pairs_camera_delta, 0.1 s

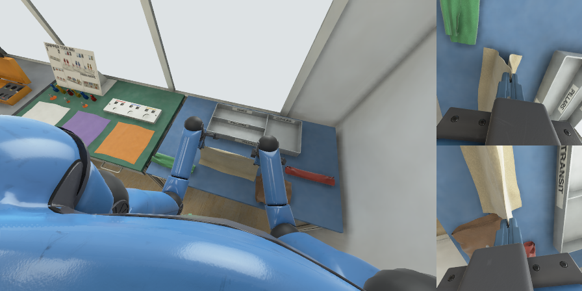R 201 80 835, 5 37 93, 29 -89 34, 3. L -88 -1 883, 5 37 93, 29 -90 34, 3. Base. Camera 897, 0 -51 -86

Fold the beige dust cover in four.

R: position x=+3 y=-18 z=-12 rotation rx=+4.6 ry=+1.2 rz=-0.8 grip=-1 | L: position x=+2 y=-17 z=-12 rotation rx=+4.5 ry=+1.3 rz=-1.0 grip=-2 | base forward=+0 left=+0 turn_left=+0.0
